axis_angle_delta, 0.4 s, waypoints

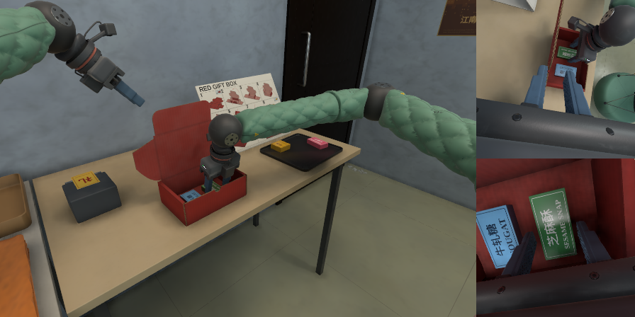R 770 -36 34, 26 1 -97, 2 -100 0, 56. L 848 131 322, 1 -65 -76, -100 -2 0, 23. Base. Camera 197 341 485, 69 -56 -46, -64 -77 -2

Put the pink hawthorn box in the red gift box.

right position: -0.1 -1.8 7.1; rotation: 0.65 -0.74 0.18 0.1
left position: 0.0 0.1 0.0; rotation: 1.00 -0.09 -0.01 0.1
